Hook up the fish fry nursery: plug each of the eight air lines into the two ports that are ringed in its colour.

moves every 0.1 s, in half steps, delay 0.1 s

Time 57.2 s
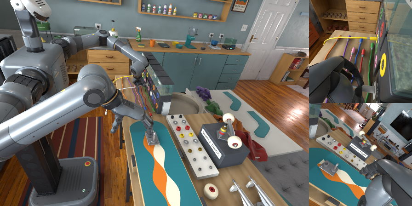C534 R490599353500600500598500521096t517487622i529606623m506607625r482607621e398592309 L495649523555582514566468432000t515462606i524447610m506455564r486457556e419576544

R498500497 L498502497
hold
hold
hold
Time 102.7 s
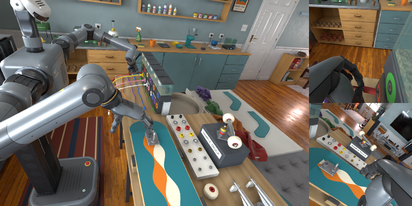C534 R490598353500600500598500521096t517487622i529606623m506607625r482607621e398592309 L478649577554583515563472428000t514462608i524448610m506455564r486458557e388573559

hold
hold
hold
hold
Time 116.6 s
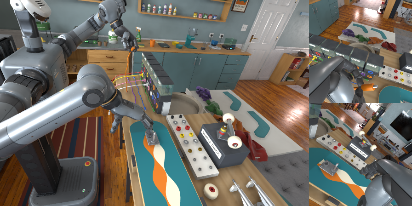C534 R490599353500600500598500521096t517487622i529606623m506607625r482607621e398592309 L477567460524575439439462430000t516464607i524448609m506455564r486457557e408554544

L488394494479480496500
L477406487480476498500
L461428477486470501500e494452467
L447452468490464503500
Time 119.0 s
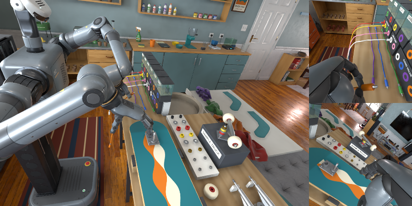C534 R490599353500600500598500521096t517487622i529606623m506607625r482607621e398592309 L479627442558581509555470422000t516464607i524448609m506455564r486457557e434549489

L553576525505496503500
L552570527502496503500
L552562527
L552556527
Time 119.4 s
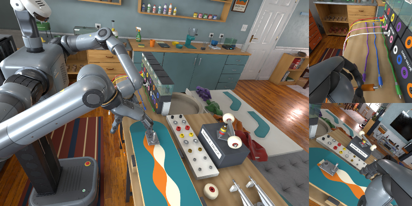C534 R490599353500600500598500521096t517487622i529606623m506607625r482607621e398592309 L490641447555582515559475423000t516464607i524448609m506455564r486457557e439561485

L548548526e511542504
L540542522499498498500e508536504
L528530516
L517518509
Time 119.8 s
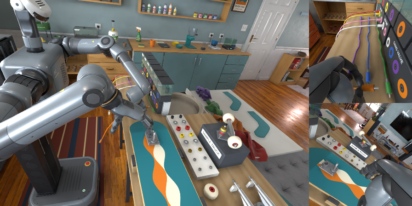C534 R490598353500600500598500521096t517487622i529606623m506607625r482607621e398592309 L501653452555582515560474424000t516464607i524448609m506455564r486457557e442571485

L507508505
hold
hold
L500502500
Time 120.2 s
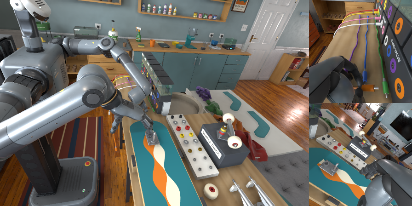C534 R490599353500600500598500521096t517487622i529606623m506607625r482607621e398591309 L502654453555582515560474424000t516464607i524448609m506455564r486457557e442573485

hold
hold
hold
hold
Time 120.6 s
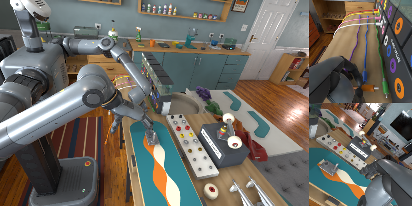C534 R490599353500600500598500521096t517487622i529606623m506607625r482607621e398591309 L502654453555582515560474424000t516464607i524448609m506455564r486457557e442573485

L500502500
hold
hold
hold
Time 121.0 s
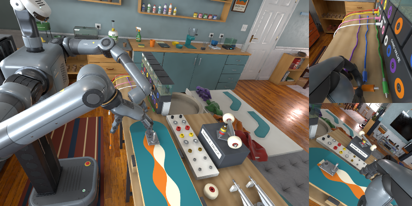C534 R490599353500600500598500521096t517487622i529606623m506607625r482607621e398591309 L502654453555582515560474424000t516464607i524448609m506455564r486457557e442573485

hold
L521502507497496500500
L537502511493492501500
L536504513493492501500
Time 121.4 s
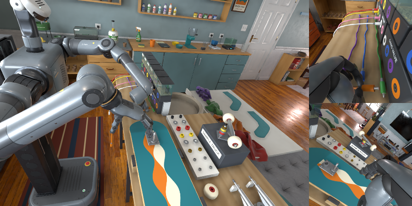C534 R490598353500600500598500521096t517487622i529606623m506607625r482607621e398591309 L505654454555583515561473426000t516464607i524448609m506455564r486457557e442574484

L527504509496494498500
L519502505
L512500503
L510500503
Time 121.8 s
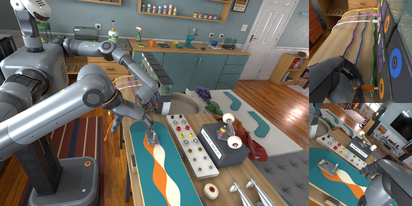C534 R490599353500600500598500521096t517487622i529606623m506607625r482607621e398591309 L511654455554583514564471429000t516463607i524448609m506455564r486457557e443577483

L508500504
L505494503
L501484502
L500480500
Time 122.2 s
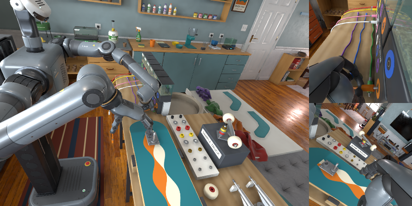C534 R490599353500600500598500521096t517487622i529606623m506607625r482607621e398591309 L512653456554583514564471429000t515463607i524448609m506455564r486457557e443577483

L502482499
L504486499
L506490501
hold
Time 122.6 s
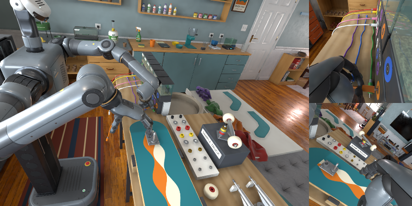C534 R490598353500600500598500521096t517487622i529606623m506607625r482607621e398591309 L511650456554583514564471429000t515462607i524447610m506455564r486457557e442575483

hold
L506498501
hold
hold
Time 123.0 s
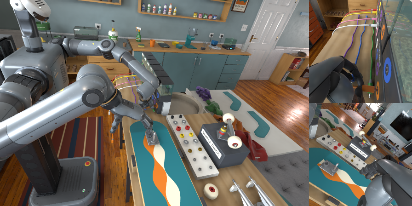C534 R490598353500600500598500521096t517487622i529606623m506607625r482607621e398591309 L511649456554583514564471429000t515462607i524446610m506455564r486457557e442575484

hold
hold
hold
hold
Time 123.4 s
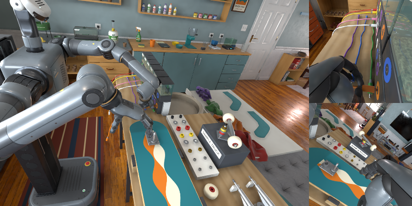C534 R490598353500600500598500521096t517487622i529606623m506607625r482607621e398591309 L511649456554583514564471429000t515462607i524446610m506455564r486457557e442575483

hold
hold
hold
hold
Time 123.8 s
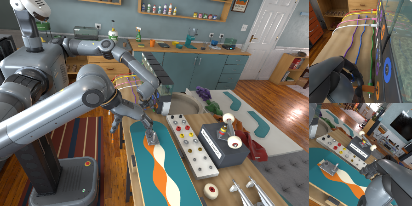C534 R490598353500600500598500521096t517487622i529606623m506607625r482607621e398591309 L511649456554583514564471429000t515462607i524446610m506455564r486457557e442575483

hold
hold
hold
hold
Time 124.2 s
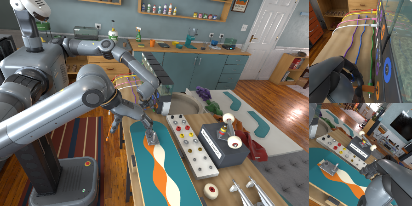C534 R490598353500600500598500521096t517487622i529606623m506607625r482607621e398591309 L511649456554583514564471429000t515462607i524446610m506455564r486457557e442575483

hold
hold
hold
hold
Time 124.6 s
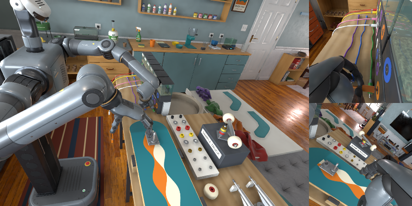C534 R490598353500600500598500521096t517487622i529606623m506607625r482607621e398591309 L511649456554583514564471429000t515462607i524446610m506455564r486457557e442575483

hold
L510496500
L514496499
L518496501
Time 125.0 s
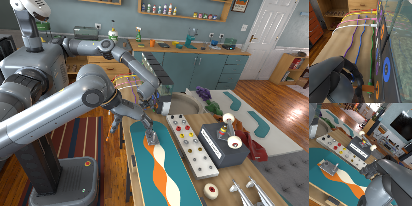C534 R490598353500600500598500521096t517487622i529606623m506607625r482607621e398591309 L511649455554583514564471429000t515462607i525446610m506455564r486457557e442575483

L522498503
L527502504
L528504506t504490495i499515491
L525504506
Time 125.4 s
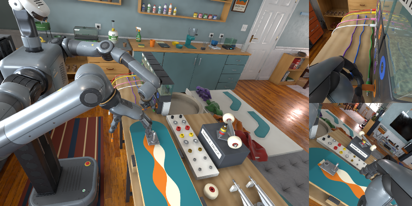C534 R489598353500600500598500521096t517487622i529606623m506607625r482607621e398591309 L513649455554583514564471429000t515461607i525445610m506455564r486457557e442577481

L522502505499500498500
L514502504
L505502503
L500502503
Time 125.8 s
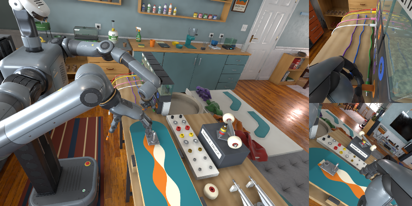C534 R490598353500600500598500521096t517487622i529606623m506607625r482607621e398591309 L513649455554583514564470429000t515461606i525445610m506455564r486457557e442577481

L496502501
hold
Lt504492496i499513492
Lt504493497i499511493
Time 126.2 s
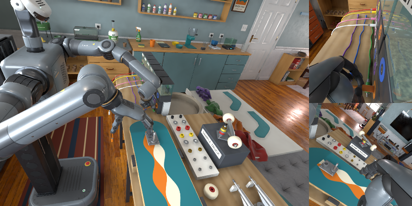C534 R490599353500600500598500521096t517487622i529606623m506607625r482607621e398591309 L513649456554583514564470429000t515462607i525446611m506455564r486457557e442575483

Lt503496498i499508495m500500499r500500499
Lt503495497i499509494
Lt503496498i499508495
Lt503495498i499509495
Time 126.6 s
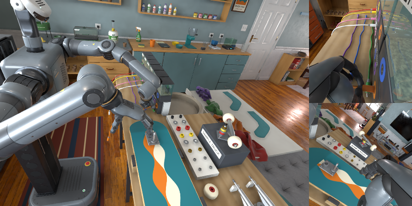C534 R490599353500600500598500521096t517487622i529606623m506607625r482607621e398591309 L513649456554583514564470429000t515463607i524446611m506455563r486457556e442576483

Lt503493497i499510494r500500501
Lt503494498i499509495
Lt503493497i499510494
Lt503492496i499511493
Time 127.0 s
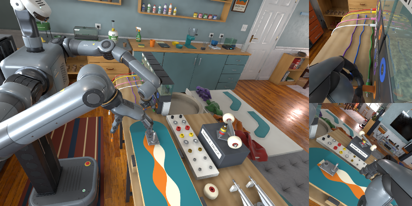C534 R490599353500600500598500521096t517487622i529606623m506607625r482607621e398591309 L513649456554583514564470429000t515463607i524446611m506455563r486457556e442576483

L499502498t503491496i499512492
Lt504490495i499513491
Lt504488494i499514490
hold
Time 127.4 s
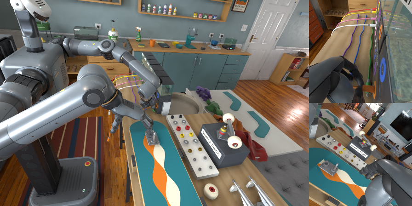C534 R490599353500600500598500521096t517487622i529606623m506607625r482607621e398591309 L513649456554583514564470429000t515463607i524447611m506455563r486457556e442575483

hold
hold
hold
hold
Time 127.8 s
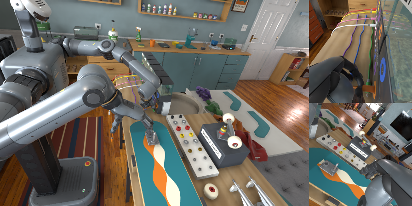C534 R490599353500600500598500521096t517487622i529606623m506607625r482607621e398591309 L513649456554583514564470429000t515462607i524447611m506455563r486457556e442576483

hold
hold
hold
hold
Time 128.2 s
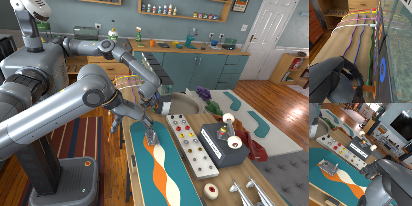C534 R490599353500600500598500521096t517487622i529606623m506607625r482607621e398591309 L513649456554583514564470429000t515462607i524447611m506455563r486457556e442576483

hold
hold
hold
hold
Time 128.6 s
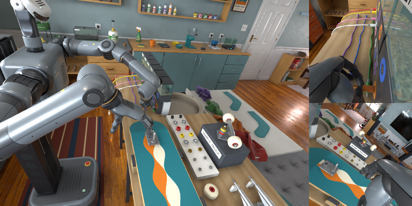C534 R490599353500600500598500521096t517487622i529606623m506607625r482607621e398591309 L513649456554583514564470429000t515462607i524447611m506455563r486457556e442576483

hold
hold
hold
hold
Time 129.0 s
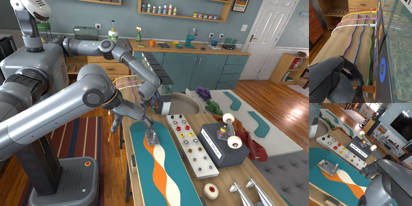C534 R490599353500600500598500521096t517487622i529606623m506607625r482607621e398591309 L513649456554583514564470429000t515462607i524447611m506455563r486457556e442576483

hold
hold
hold
hold
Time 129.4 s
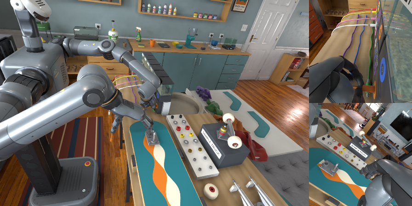C534 R490599353500600500598500521096t517487622i529606623m506607625r482607621e398591309 L513649456554583514564470429000t515462607i524447611m506455563r486457556e442576483

hold
hold
hold
hold
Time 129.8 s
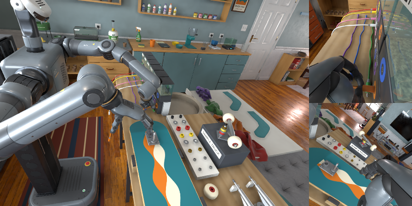C534 R490599353500600500598500521096t517487622i529606623m506607625r482607621e398591309 L513649456554583514564470429000t515462607i524447611m506455563r486457556e442576483

hold
hold
hold
hold
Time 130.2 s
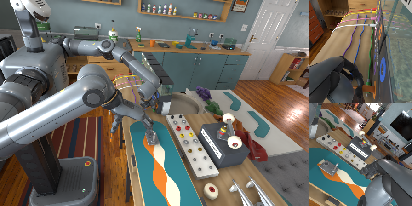C534 R490599353500600500598500521096t517487622i529606623m506607625r482607621e398591309 L513649456554583514564470429000t515462607i524447611m506455563r486457556e442576483

hold
hold
hold
hold
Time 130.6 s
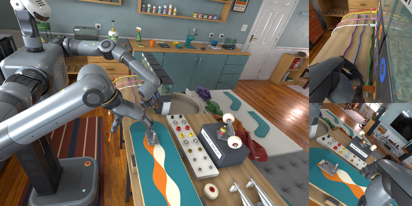C534 R490599353500600500598500521096t517487622i529606623m506607625r482607621e398591309 L513649456554583514564470429000t515462607i524447611m506455563r486457556e442576483

hold
L500502497t504491496i499511492m500500502r500500501
L502500499t503498498i500502495m500501506r500501505
L499494498t503506501i501493498m500502508r500502507
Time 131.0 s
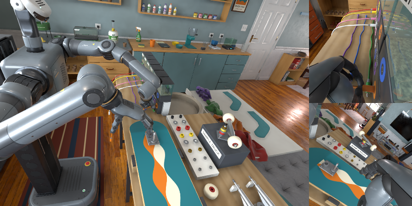C534 R490599353500600500598500521096t517487622i529606623m506607625r482607621e398591309 L513649456554583514564470429000t515462607i524446611m506455563r486457557e442576483

L495484497t502508501i501491498m500500506
L482470496t502509501i501491499m500499506r500501507
L468462495t500505500i500496500m500499505r500501507
L459456494501502502500t500501500r500500504
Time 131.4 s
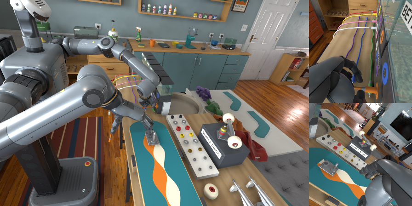C534 R490599353500600500598500521096t517487622i529606623m506607625r482607621e398591309 L510644455554583514564470429008t517470608i525437608m506456573r487460566e442572484

L453454492502506503500i500501501r500500501
L450458491504512505500r500500498
L452464494505520506500
L459474500507530509500r500500499
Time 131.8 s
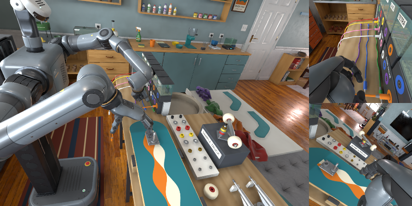C534 R490599353500600500598500521096t517487622i529606623m506607625r482607621e398591309 L500634453553584512559473424007t517470608i525437609m506456575r487460567e440562489

L466484502509538511500
L471492505508544514500
L476496509510548515500
L482500509512550516500
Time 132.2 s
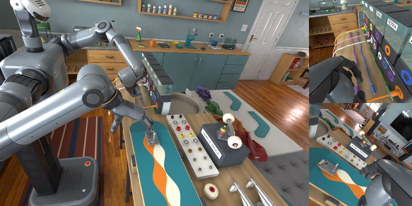C534 R490599353500600500598500521096t517487622i529606623m506607625r482607621e398591309 L492630453548588501535482408007t517470608i525437609m506456575r487460567e437555496

L485502510514552514500
L492504512511552514500
L497506515511550514500
L501510517512550516500
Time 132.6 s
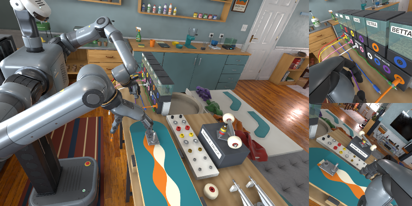C534 R490599353500600500598500521096t517487622i529606623m506607625r482607621e398591309 L489631456537593492498493400007t517470608i525437609m506456575r487460567e434550502

L506514518512550516500
L511516520511550514500e485490530
L513518520511550514500e484492531
L515520522511550514500
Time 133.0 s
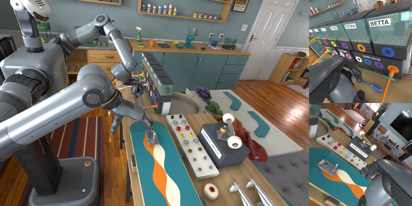C534 R490599353500600500598500521096t517487622i529606623m506607625r482607621e398591309 L491634460523597489461499408007t517470608i525437609m506456575r487460567e431549508

L517526522511548514500
L520532525510544513500
L524538530509540511500
L528550532506530508500
